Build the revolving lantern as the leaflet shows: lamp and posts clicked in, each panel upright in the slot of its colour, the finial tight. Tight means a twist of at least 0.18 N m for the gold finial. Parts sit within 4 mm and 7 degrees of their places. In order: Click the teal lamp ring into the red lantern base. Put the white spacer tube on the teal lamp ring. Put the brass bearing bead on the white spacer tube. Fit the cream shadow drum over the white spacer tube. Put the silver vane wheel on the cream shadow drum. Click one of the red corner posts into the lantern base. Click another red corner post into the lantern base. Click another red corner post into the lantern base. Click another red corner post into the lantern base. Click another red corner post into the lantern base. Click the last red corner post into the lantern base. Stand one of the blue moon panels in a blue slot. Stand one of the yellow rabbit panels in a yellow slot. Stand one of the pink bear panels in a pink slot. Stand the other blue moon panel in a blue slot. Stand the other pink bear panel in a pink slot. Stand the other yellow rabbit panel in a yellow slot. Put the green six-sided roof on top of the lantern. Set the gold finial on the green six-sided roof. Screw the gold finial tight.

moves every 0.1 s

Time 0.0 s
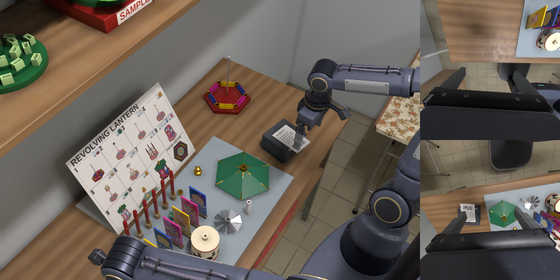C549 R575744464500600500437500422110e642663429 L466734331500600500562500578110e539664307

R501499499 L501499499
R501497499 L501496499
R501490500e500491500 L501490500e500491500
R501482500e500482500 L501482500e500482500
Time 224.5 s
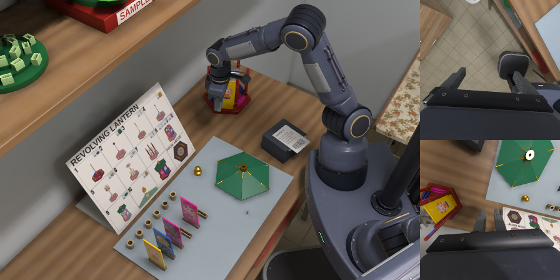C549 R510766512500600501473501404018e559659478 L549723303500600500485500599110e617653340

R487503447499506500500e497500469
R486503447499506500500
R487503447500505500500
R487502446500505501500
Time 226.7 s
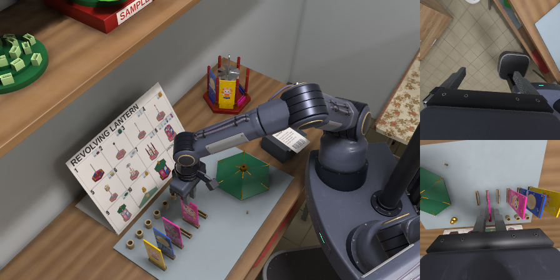C549 R487773427500600500444500417018e556676427 L549723303500600500485500599110e617652340

hold
hold
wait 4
R501507501
R500514501
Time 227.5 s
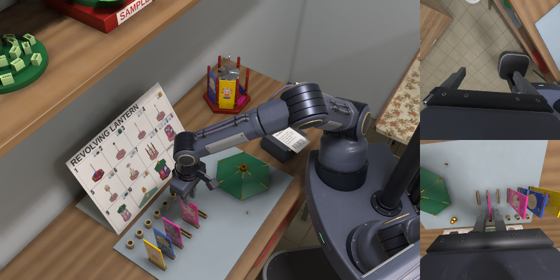C549 R488774427500600500444500417018e555676427 L549723303500600500485500599110e617652340

R500517501
R501515502500501501500
R503509504
R504502505
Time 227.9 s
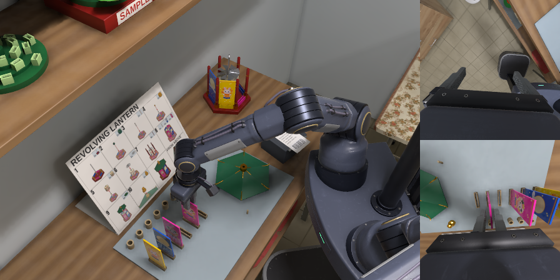C549 R488781428500600500443500418018e553679426 L549723303500600500485500599110e617652340

hold
hold
R501500501500500500482
hold
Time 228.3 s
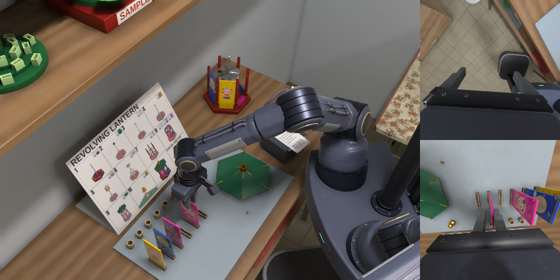C549 R488781428500600500443500418018e554678427 L549723303500600500485500599110e617652340

hold
hold
hold
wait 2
R501499500499500500500
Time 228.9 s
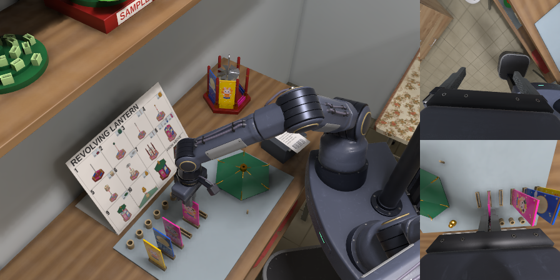C549 R488781428500600501443501418003e554678426 L549723303500600500485500599110e617652340

hold
hold
R500484501
R502470504499501500500
R509474521499507501500e512483509
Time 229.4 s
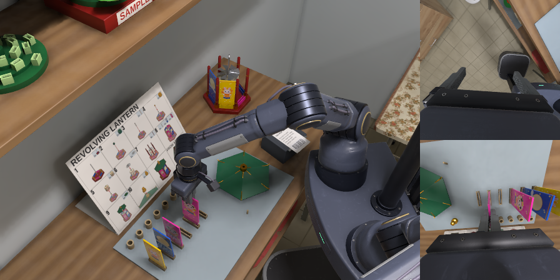C549 R488776428500600500443501418003e556675428 L549723303500600500485500599110e617652340

R516486541500513500500e511484512
R520493550500516500500e508484515
R520496550500517500500
R521497550500517500500
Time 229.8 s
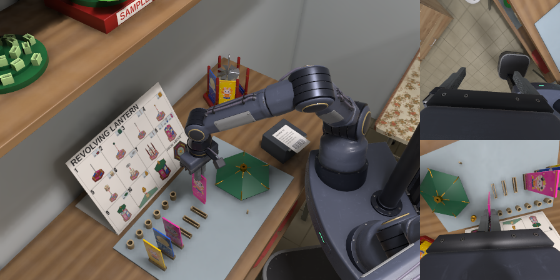C549 R495771445500600500428499430003e560668434 L549723303500600500485500599110e617652340

R521498551501517499500
R520499549501517499500
R521500550500517500500
R521500550500517500500e498494517
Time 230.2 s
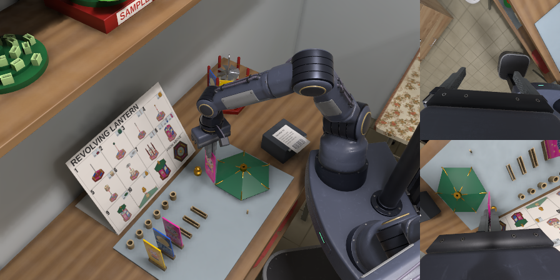C549 R505770469500600500411500454003e561663443 L549723303500600500485500599110e617652340

R521500549500516500500e497497516
R520500549501516500500
R520500550501517500500
R520500549500517500500
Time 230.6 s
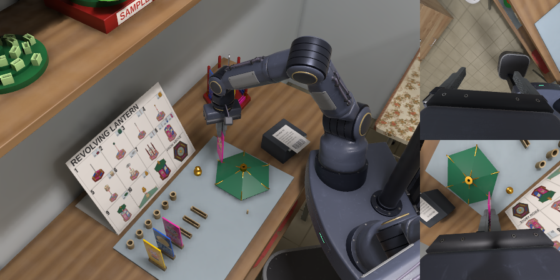C549 R513770491500600500402500478003e559662452 L549723303500600500485500599110e617653340

R521501549500516500500
R521501550500516500500
R520500549500516500500
R521500550501517500500
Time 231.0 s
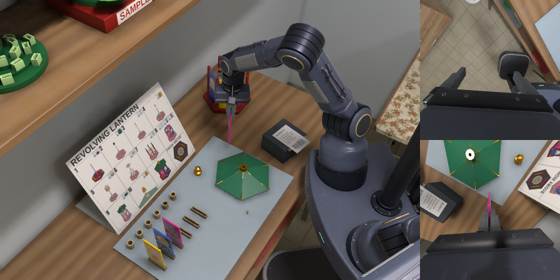C549 R522771512500600499400500503003e556661463 L549723303500600500485500599110e617653340

R521500550501517500500e488507524
R520501549500517500500
R520501549500517500500
R520501548500516500500
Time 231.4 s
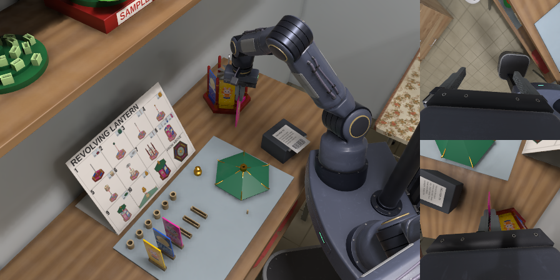C549 R530772534500600500404500528003e551665476 L549723303500600500485500599110e617653340

R521501549500516500500
R520502547501516500500
R519502546501515500500
R514502536500512500500
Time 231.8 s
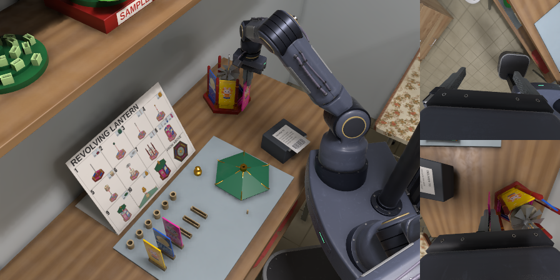C549 R539772554500600500414500550003e547671490 L549723303500600500485500599110e617653340

R509501524500508500500e493512516
R505500511501504500500
hold
hold
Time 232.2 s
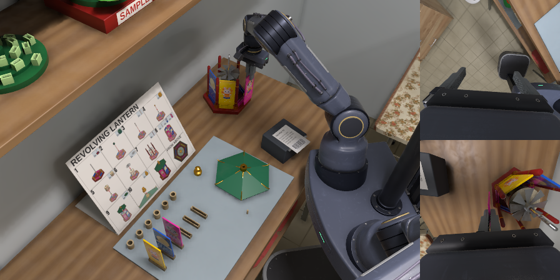C549 R541773561500600500418500557003e545674494 L549723303500600500485500599110e617652340

R501499500
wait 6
R501500499
hold
R501499499
hold
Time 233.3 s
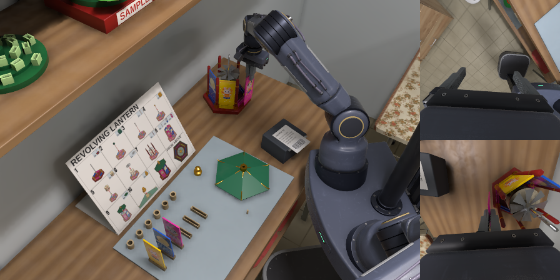C549 R541773561500600500418500557003e545674494 L549723303500600500485500599110e617652340

hold
R492500505
R484500510
R486501509
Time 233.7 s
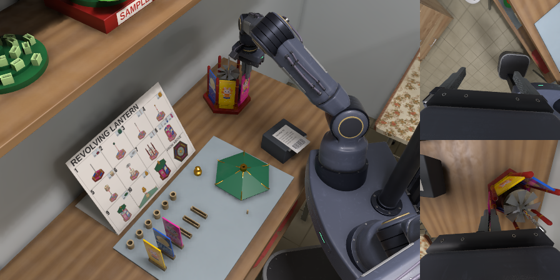C549 R536773563501600500418500557003e544676495 L549723303500600500485500599110e617652340

R493500506
R497499503
R498500502
hold
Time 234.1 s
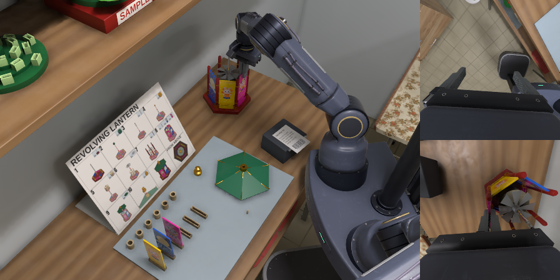C549 R535774565500600500418500557003e543678496 L549723303500600500485500599110e617652340

R500501501
R500503500
R501505500
R501505499
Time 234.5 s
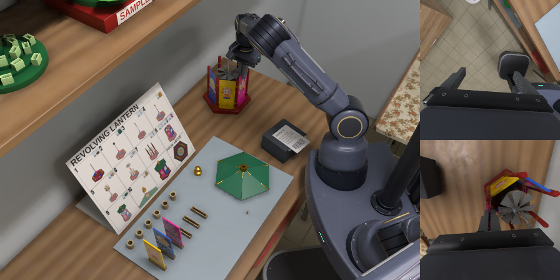C549 R534775565500600500418500557003e542678497 L549723303500600500485500599110e617652340

R501505500
hold
R501500500
hold
hold
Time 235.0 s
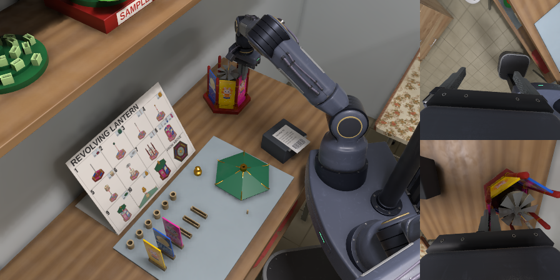C549 R534776565500600500418500557003e542679497 L549723303500600500485500599110e617652340

R501504500
R501509500500500500510
hold
hold
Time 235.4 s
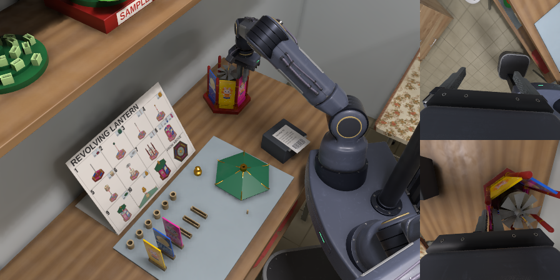C549 R534779565501600500418500557013e541680498 L549723303500600500485500599110e617652340

R501500499
hold
hold
hold
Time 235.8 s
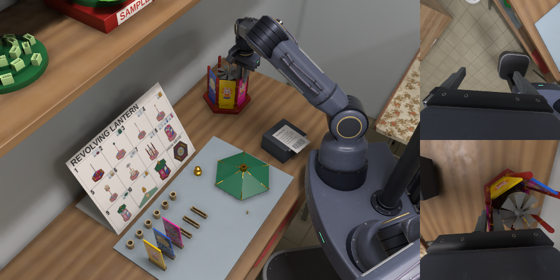C549 R534779565500600500418500557013e541680498 L549723303500600500485500599110e617652340

R501487500
R500476497500499500500
R491472484500495500500
R481473468500489500500e506482469
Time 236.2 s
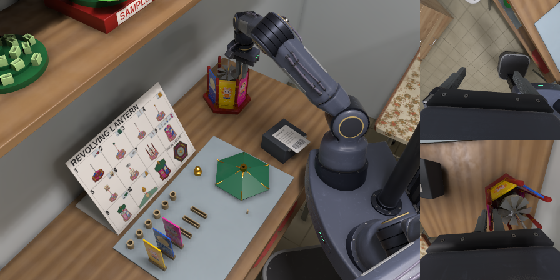C549 R531770560500600500415500552013e544676494 L549723303500600500485500599110e617652340

R475477458500486500500
R476482456500486500505
R478486454500486500500
R479490453500486500500
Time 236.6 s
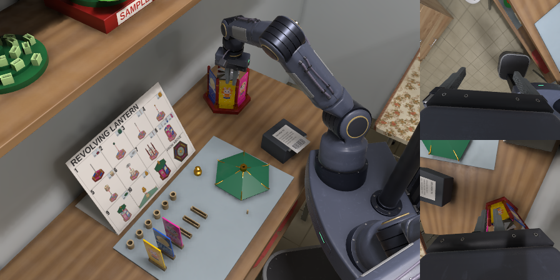C549 R521763540500600501405500532018e548668478 L549723303500600500485500599110e617653340

R480495451499486500500
R482499452499487500500e506494470
R482502450499487500500
R482503449500487500500
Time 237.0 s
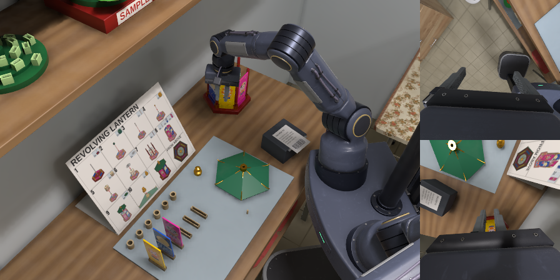C549 R512762519500600500401500513018e551664465 L549723303500600500485500599110e617652340

R483504450500487500500
R483504450500486500500
R483504450499486500500
R483504451499487500500
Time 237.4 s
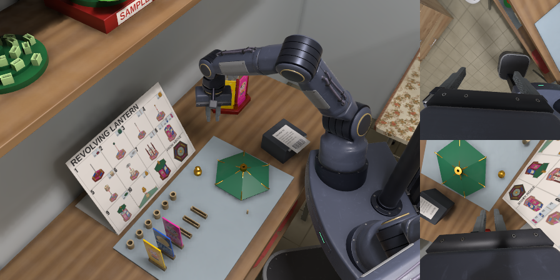C549 R505764497500600500400500492018e554664454 L549723303500600500485500599110e617652340

R483504451500487500500e502506475
R482504449500487500500e502507474
R483504450499487500500e501507478
R483504451499487501500e501508480
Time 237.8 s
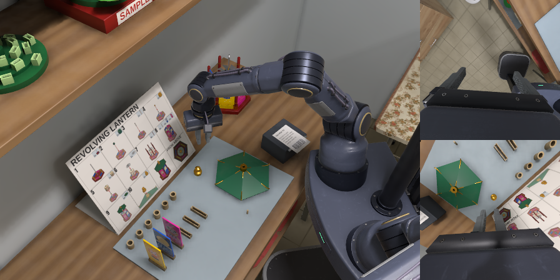C549 R497766474500600501404500472018e555666444 L549723303500600500485500599110e617652340

R483504452499487501500e500509480
R483503451500487500500
R483503450500487500500
R483504450499487500500
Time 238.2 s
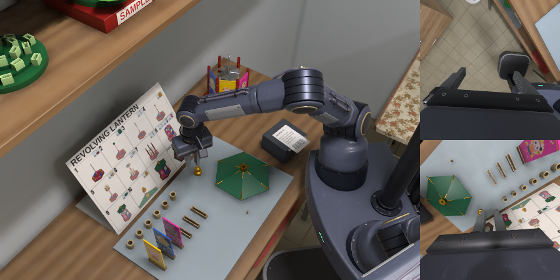C549 R489768452500600501411500454018e555671435 L549723303500600500485500599110e617652340

R483504451499487500500
R483504452500487500500
R482504451500486500500
R482504452499487501500e492521484
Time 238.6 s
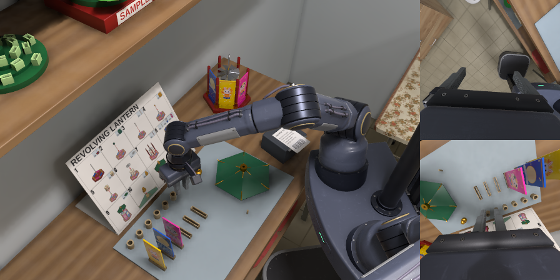C549 R481770431500600501422501437018e553678428 L549723303500600500485500599110e617652340

R483504451499487501500
R483504450499487500500
R482504452499487500500
R482504457499487500500
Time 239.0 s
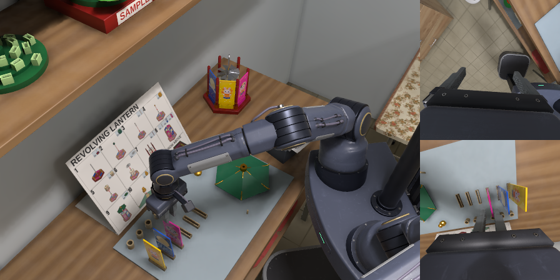C549 R473772409500600500436501423018e548689422 L549723303500600500485500599110e617652340

R486504467500490500500
R490503478500494501500
R495501489499497501500
R499499497
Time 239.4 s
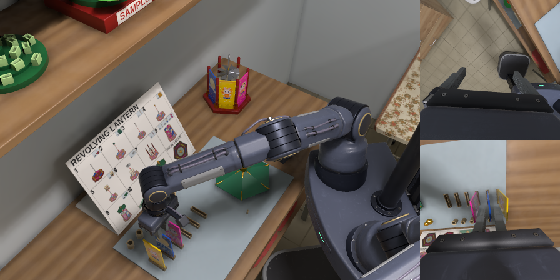C549 R469773400500600501443501418018e543698421 L549723303500600500485500599110e617652340

hold
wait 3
R501499502
R501499503
hold
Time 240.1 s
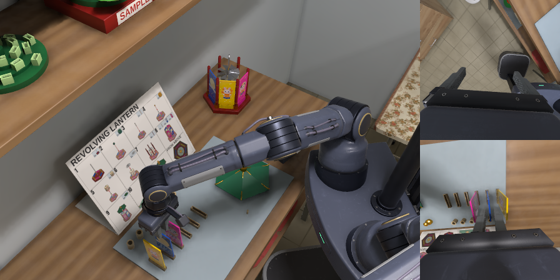C549 R469773400500600500443500418018e543697421 L549723303500600500485500599110e617652340

hold
hold
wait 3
R501506501
R501514501500499500500
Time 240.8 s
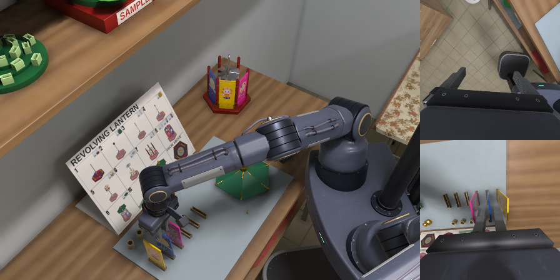C549 R469775400500600500443500418018e543698421 L549723303500600500485500599110e617652340

R501517501
R501515502500499500500
R503508504
R505502506
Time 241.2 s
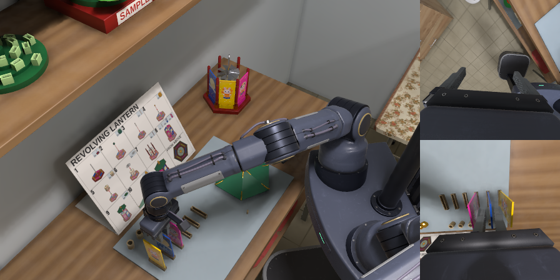C549 R469781401500600500444500417018e542700420 L549723303500600500485500599110e617652340

hold
R502499502
hold
R501499501500500500482
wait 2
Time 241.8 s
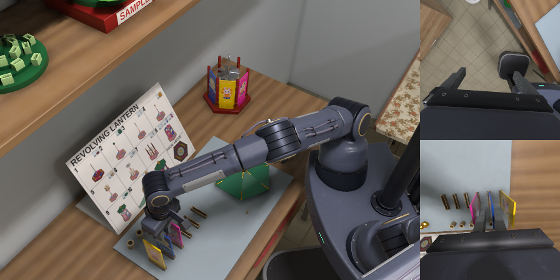C549 R470781402500600500444500417013e543699420 L549723303500600500485500599110e617652340

hold
hold
hold
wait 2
R501484501
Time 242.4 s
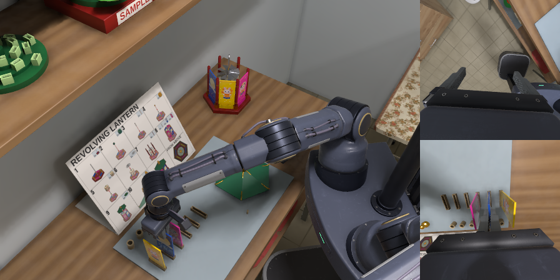C549 R470781402500600501444501417003e543699420 L549723303500600500485500599110e617652340

R503469499e506488501
R513464487499501501500e514484494
R524465476500503500500
R533466476500504500500
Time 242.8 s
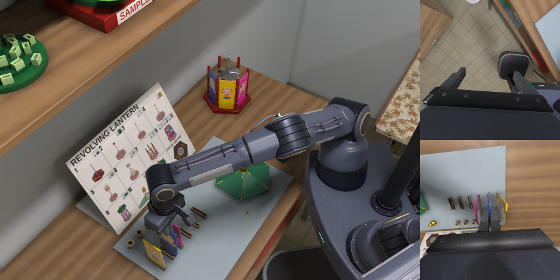C549 R475767396500600500443500418003e549692418 L549723303500600500485500599110e617652340

R537466484500505500500
R540470503500505500500
R539477522500505499500
R533486537500504499500e532468510
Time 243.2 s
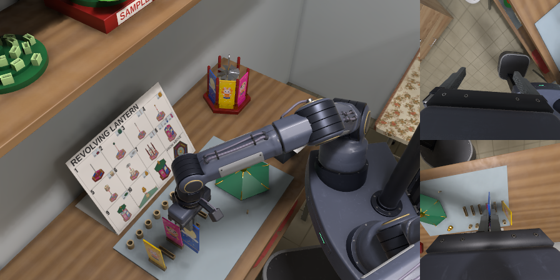C549 R492754396500600500437499423003e565677418 L549723303500600500485500599110e617652340

R527493546501504500500
R523498550501504500500
R522499553500503500500
R521500551500503499500
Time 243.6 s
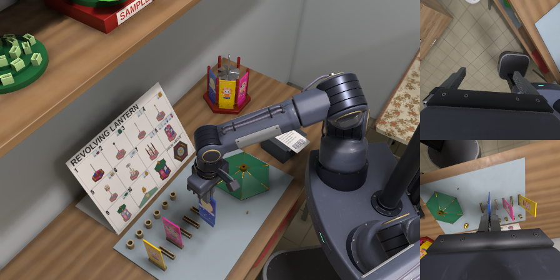C549 R502753417499600500433499426003e575665426 L549723303500600500485500599110e617652340

R521500552501503499500e512483520
R520500551501503500500e512485520
R521500551500503500500e511485523
R521500551500503500500
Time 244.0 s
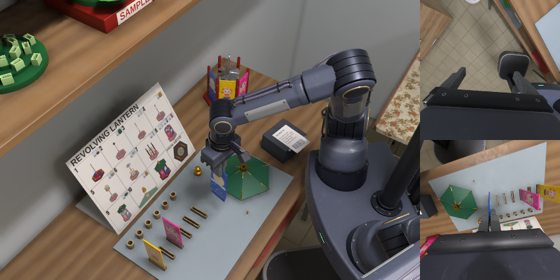C549 R511753439500600500429500429003e580657436 L549723303500600500485500599110e617652340

R521500551501504500500
R521500552501504500500
R521500551500503500500
R520500551500503500500
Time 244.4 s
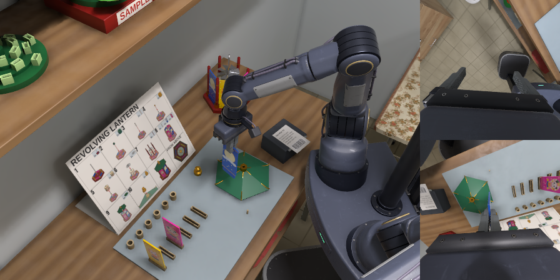C549 R520754461500600499426499433003e584652449 L549723303500600500485500599110e617652340

R520500552501503500500e507493523
R521500552501503500500
R521500551501503500500
R521500552501504500500
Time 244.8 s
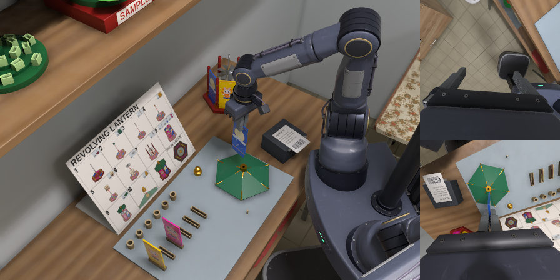C549 R528754483499600500423499437003e588649461 L549723303500600500485500599110e617652340

R521500552500504500500
R521500552500503500500
R520500551501503500500
R520499551501503499500
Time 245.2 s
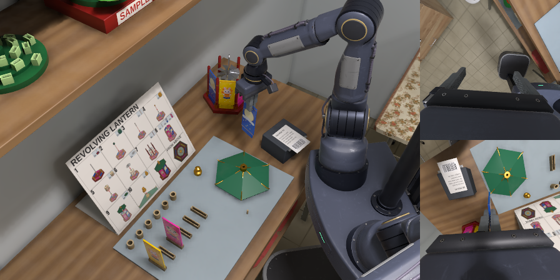C549 R537754505499600499420499440003e590648472 L549723303500600500485500599110e617652340

R521499552501503499500
R521500551501504500500
R521500551501504500500
R521500552501503500500
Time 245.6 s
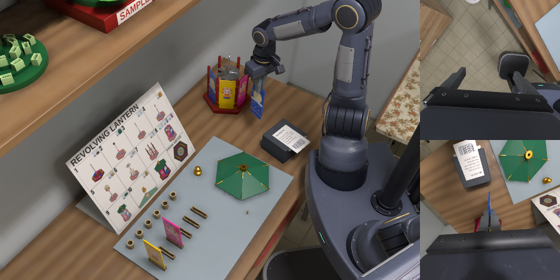C549 R546755527500600500417500445003e591649484 L549723303500600500485500599110e617652340

R520500551501503500500
R517502553500503500500e533515556
R513505552500503500500e540524564
R507510553500504500500
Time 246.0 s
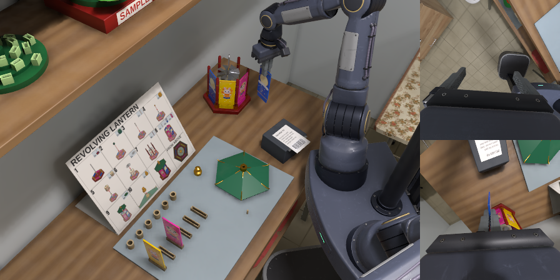C549 R553756549500600499414500448003e603655507 L549723303500600500485500599110e617653340

R501513553501505500500
R493518549501504500500
R487521547501503500500
R482523542501503501500
